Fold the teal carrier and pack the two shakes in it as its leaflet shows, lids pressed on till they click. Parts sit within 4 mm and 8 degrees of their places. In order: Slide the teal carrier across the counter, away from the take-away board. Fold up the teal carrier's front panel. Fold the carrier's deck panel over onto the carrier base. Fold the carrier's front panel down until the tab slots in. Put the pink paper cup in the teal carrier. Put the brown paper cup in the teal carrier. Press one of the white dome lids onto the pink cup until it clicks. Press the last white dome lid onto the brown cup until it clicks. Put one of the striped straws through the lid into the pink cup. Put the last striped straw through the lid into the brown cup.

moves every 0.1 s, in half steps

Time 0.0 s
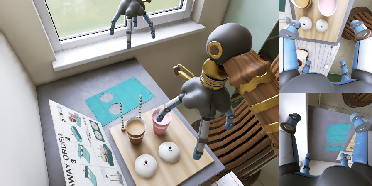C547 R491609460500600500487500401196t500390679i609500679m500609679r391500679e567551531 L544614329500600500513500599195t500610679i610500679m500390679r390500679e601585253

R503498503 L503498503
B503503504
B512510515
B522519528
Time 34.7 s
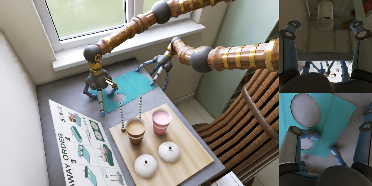C547 R448679414499600500402499481052t500464665i643500660m500536665r354500658e529588476 L520691462443571458582550473195t500610679i610500679m501390679r390501679e566602395

Lr536504508
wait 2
R504500501
R507500504
R507500504 Lm503521506
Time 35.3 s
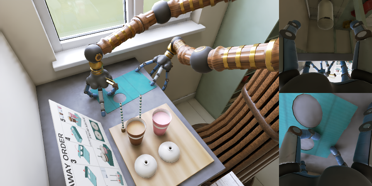C547 R449679415499600500402499481052t500464665i643500660m500536665r354500658e529588477 L520691462443571458582550473195t500610679i610500679m500390679r390500679e566602395

R507500501 Lr537504508
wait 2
Lr537503508
hold
R500500500
R503500503
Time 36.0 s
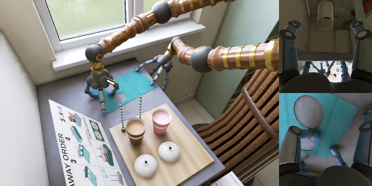C547 R449679415499600500402499481052t500464665i643500660m500536665r354500658e530588478 L520691462443571458582550473195t500610679i610500679m500390679r390500679e566602395

R506500503
R506500503
R506500503
hold
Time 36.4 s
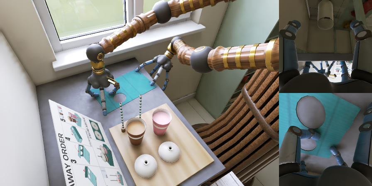C547 R450679416499600500402499481052t500464665i643500660m500536665r354500658e530589480 L520691462443571458582550473195t500610679i610500679m500390679r390500679e566602395

hold
hold
R504500501
R507500504 Lr537503507
R507500504
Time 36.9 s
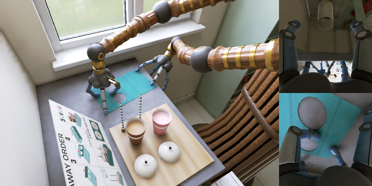C547 R451679416499600500402499481052t500464665i643500660m500536665r354500658e531589481 L520691462443571458582550473195t500610679i610500679m500390679r390500679e566602395

R504500501 Lm503521507
R503500500t500500501
hold
hold
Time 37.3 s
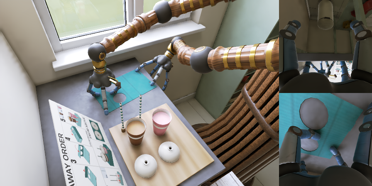C547 R452679417499600500402499481051t500465665i643500660m500536665r354500658e531589482 L521691462443571459582550473195t500610679i610500679m500389679r390500679e566602395

Lm502522506
R500498500 Lr536504508
R499490499 Lm502523506
R493480493501500499500
R477480481503500491500
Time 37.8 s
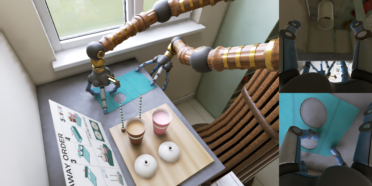C547 R450676416501600500402501481052t500464666i643500660m500536665r354500658e530588481 L520691462443571459582550473195t500610679i610500679m500390679r390500679e566602395

R464488469504498487500 Lr537504508
R467500468502498489500
R480512481501500493500 Lm503522506
R493520493
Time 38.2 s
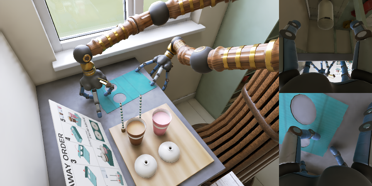C547 R445677411509600502402509481052t500464666i643500660m500536665r354500658e525584465 L520691462443571459582550472195t500610679i610500679m500390679r390500679e566602395

R500520500e498500487
R501512501501500501500e500498494
hold
hold
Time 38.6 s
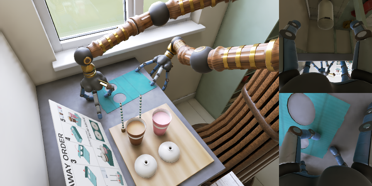C547 R445679411508600502402509481052t500464666i643500660m500536665r354500658e524584463 L520691462443571459582550473195t500610679i610500679m500390679r390500679e566602395

hold
Lm503523506r538503508
R503502500
Rm501500501
hold
R501504501
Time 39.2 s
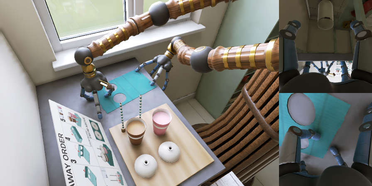C547 R445679411508600502402508481052t500464666i643500660m500535665r354500658e524585464 L520691462443571459582550473195t500610679i610500679m500390679r390500679e566602395

R506504503
R509504505
R510504507m500501502 Lm503523506
R511504505m499501502
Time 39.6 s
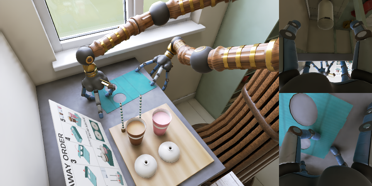C547 R446679412508600502402508481052t500464666i643500660m501536665r354500658e525585466 L520691462443571459582550473195t500610679i610500679m500390679r390500679e566602395

R511504505
R511504505m498500501
R511506505
R511506505m497497500
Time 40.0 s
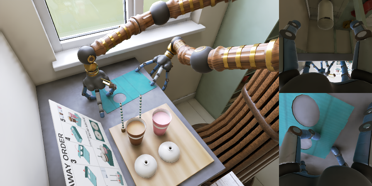C547 R447679413507600502402507480057t500464666i643500660m502541667r354500658e526586469 L520691462443571458582550473195t500610679i610500679m500390679r390500679e566601395

Rm496495500
Rm496493499
Rm495491498
Rm495490498 Lm503523506
R506508505501502499500m494489497
R506508505499502504500m494488497
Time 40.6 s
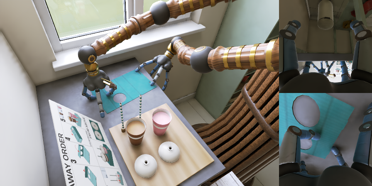C547 R447679413506600501402506480057t500464666i643500660m502541667r354500658e526586470 L520691462443571458582550473195t500610679i610500679m500390679r390500679e566601395

R507508507498502511500m494487496
R509504508498502514500m493487496
R509504508496502519500t500499500m493486495 Lr538503508
R507502507496502521500t500498501m493485493 Lm503523507
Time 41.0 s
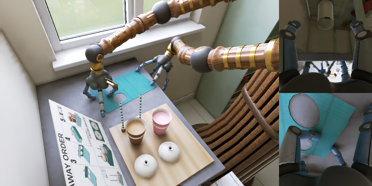C547 R448679413494600498402494480056t500466664i643500660m502541669r354500658e530589480 L520691462443571459582550473195t500610679i610500679m500390679r390500679e566602395

R507502507498502520500m492484492
R506504505498502511500m492483490
Rm492482490
Rt500497503m492481489
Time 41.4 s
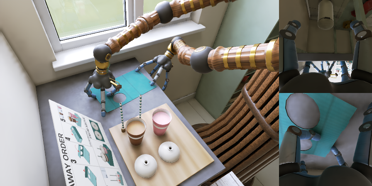C547 R448678413485599496403484481056t500466664i643500660m502541669r354500658e534591485 L521691462443571459582550473195t500610679i610500679m500390679r390500679e566602395

Rt500496503m492480488
R504506504500502503500m491480487
R507506507500504511500t500496503m491479486e512506522
R509504508499504518500t500496504m491479486
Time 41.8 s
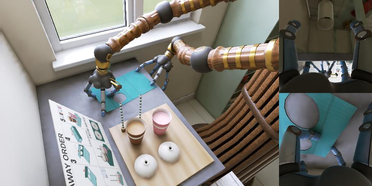C547 R448678413481598496404481481056t500465664i643500660m502540668r354500658e534591487 L521691462443571459582550472195t500610679i610500679m500390679r390500679e566602395

R512504508496502521500t500496505m491478485
R513502510495502520500 Lm502524506
R510502510499504507500m491477484
R509500511504504490500t500496504m492476484
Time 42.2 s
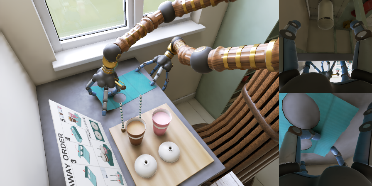C547 R448676413471595494406470481056t500465666i643500660m500540667r354500658e539594493 L521691462443571459582550472195t500610679i610500679m500390679r390500679e566602395

R507494510506502476500m492476483
R509492508506502470500m491475483
R510494507504502479500t500501498m492474483
Rt500503497 Lm501522506
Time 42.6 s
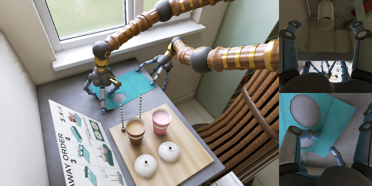C547 R448675414486599497403486480059t500462669i643500660m500540666r354500658e533589487 L520691462443571459582550472195t500610679i610500679m501391679r390500679e566602395

Rm492473483
Rt500501499 Lr539503509
Rm493472483
hold
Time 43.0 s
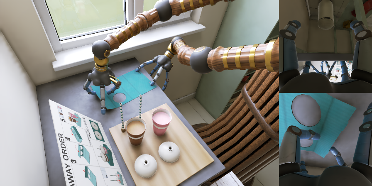C547 R448674414486599497403486480056t500464666i643500660m499539665r354500658e533589487 L521691462443571459582550472195t500610679i610500679m500391679r390500679e566602395

R512506508503504494500t500500499m493472483 Lm501522507r539503508
R512502508504504484500m493471483e485486478
R512498508506504473500e473476458
R513496510508504471500m493470483
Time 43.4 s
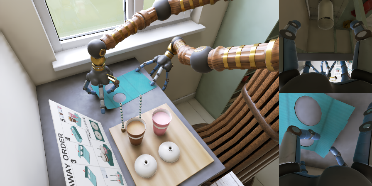C547 R448673414495600499402495480055t500464665i643500660m499538665r354500658e530586482 L521691462443571459582550472195t500610679i610500679m500390679r390500679e566602395

R517496511506502476500
R522498512504502487500m494471484 Lr538503507
R525504515501504499500m495475487 Lm500522506
R522506512497502509500m500491498
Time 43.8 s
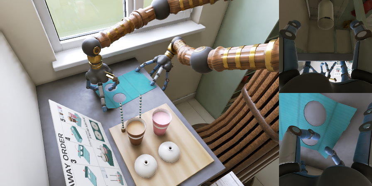C547 R451671417503600501402503481029t500464665i643500660m493512650r354500658e529584481 L521691462443571459582550472195t500610679i610500679m500390679r390500679e566602395

R513492507496502516500m505517512
R510494501498502511500m506524515
R504498498499500504500t500501499m505522513 Lm502522506
Rm503512506
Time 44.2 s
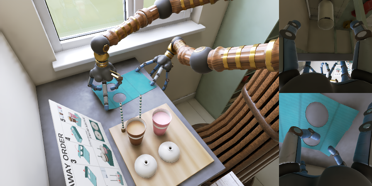C547 R453670417494600499402494482047t500464665i643500660m499530663r354500658e532586488 L521691462443571459582550472195t500610679i610500679m500390679r390500679e566602394

hold
R497500500
R490498493500500497500
R481498482501500493500 Lm502522506
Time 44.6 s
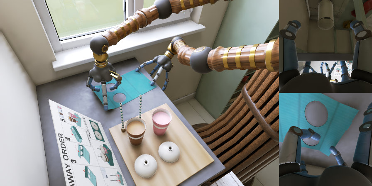C547 R452670417496600499402495482051t500465664i644500660m500535665r354500658e531586487 L521691462443571459582550472195t500610679i610500679m500390679r390500679e566602394

R472500474503500491500
R468504470502500489500 Lr539504507
R475514477501500490500
R488524489501500493500
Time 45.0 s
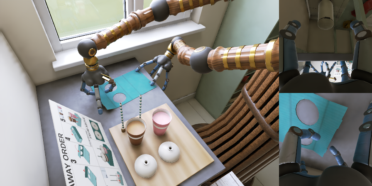C547 R446671411504600500402504481051t500465664i644500660m500535665r354500658e526583472 L521691462443571459582550472195t500610679i610500679m501390679r391500679e566602395

R500520500e495498482
R507512504e500500503 Lm501522506
R510506507
R510506507 Lm501522505r538503507
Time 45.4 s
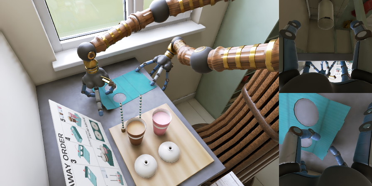C547 R447675412505600501402505482051t500465664i644500660m500535665r354500658e526584472 L521691462443571459582550472195t500610679i610500679m500390679r390500679e566602395

R509500505
R510494504501500499500 Lm501522506
R510490504m499499500
R510488507
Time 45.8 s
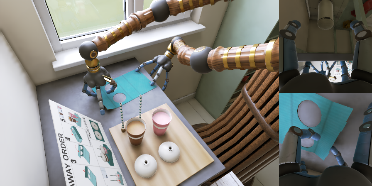C547 R449673413505600501402505481054t500465664i644500660m501539667r354500658e526584474 L520691462443571459582550472195t500610679i610500679m500390678r390500679e566602395

R512488508499500501500t500500501m498496499 Lr538503508
R513490507499500504500 Lm500522507
R513492510500500508500m497494498
R514494511499500513500m497493497
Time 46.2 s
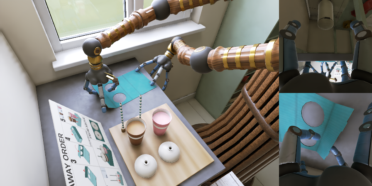C547 R451671415501600500402501481056t500465665i644500660m502540667r354500658e529584481 L521691462443571459582550472195t500610679i610500679m500390678r390500679e566602395

R512496508497500509500m496492496
Rm496491496
hold
R503504500m496491497 Lm501523507
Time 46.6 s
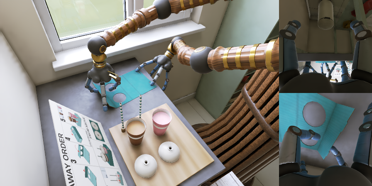C547 R452670415497600499402496481054t500465665i644500660m501538666r354500658e531585485 L521691462443571459582550472195t500610679i610500679m500390679r390500679e566602394

R504504501
R509502505500502503500m496491497
R513500510499502507500
R517500514499500510500m496491497
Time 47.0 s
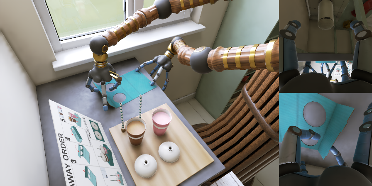C547 R452669416493600498402493481053t500465665i644500660m501537665r354500658e532586488 L521691462443571459582550472195t500610679i610500679m500390679r390500679e566602395

R520502514499500510500
R522504515498502511500m496491497e524510539
R522506515498502511500
R522506515 Lm501523506
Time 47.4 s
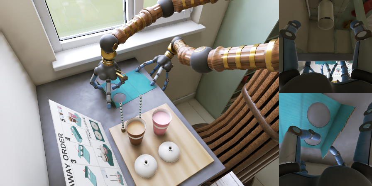C547 R456669419483599497403483481049t500465665i644500660m499533663r354500658e538588497 L521691462443571459582550472195t500610679i610500679m500390679r390500679e566602394

R522506515500500500500m497496499
R519508515500500497500m498498500
R517510516501500496500m498499501 Lr539503509
R516512515501500496500m499500501
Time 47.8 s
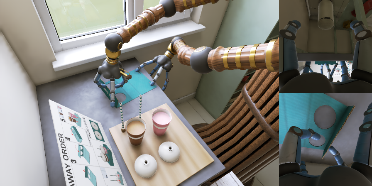C547 R460670422484599497403483481048t500465665i644500660m499532664r354500658e541590501 L521691462443571459582550472195t500610679i610500679m500390679r390500679e566602395

R515516514m499500501
R514520511499502501500m499500501 Lm502523506
R512520508499502504500m499500501
R510518507500500506500m499500501
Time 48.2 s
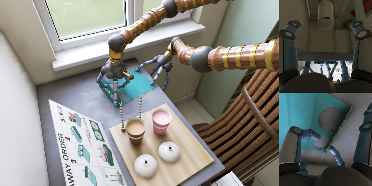C547 R462673425482598496403482482049t500465665i644500660m499533665r354500658e544592504 L521691462443571459582550472195t500610679i610500679m500390679r390500679e566602395

R509516505499500504500m499501501
R506514503 Lr539503508
R504512501500500500500m499502501
Rm500501501
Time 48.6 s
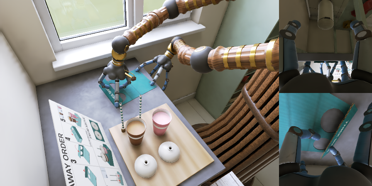C547 R464675425479598495404479481050t500465665i644500660m499534665r354500658e547594505 L521691462443571459582550472195t500610679i610500679m500390679r390500679e566602395

Rm500501501
Lr539503507
Rm501501501
R499504499m501501502 Lm501522507
R491496492501500496500e483488486
